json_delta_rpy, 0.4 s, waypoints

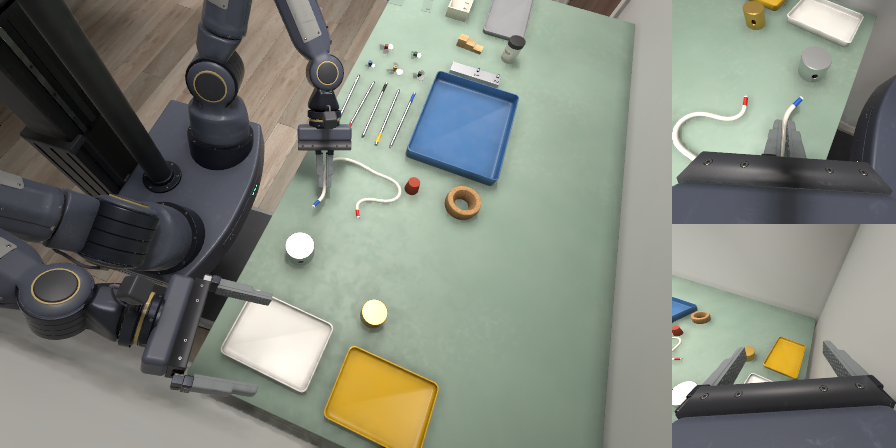R 384 -311 256, 93 15 -34, 24 -94 24, 110. L 358 69 50, 22 -63 -75, -94 -33 0, 7. Camera 486 -356 764, -9 42 -90, 95 30 4

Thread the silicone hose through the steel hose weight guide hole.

{"right": {"position": {"x": -0.3, "y": 0.0, "z": 0.1}}, "left": {"position": {"x": -33.0, "y": -36.8, "z": -3.5}, "rotation": {"roll": 0.0, "pitch": 0.1, "yaw": 25.3}, "grip": 0.00}}
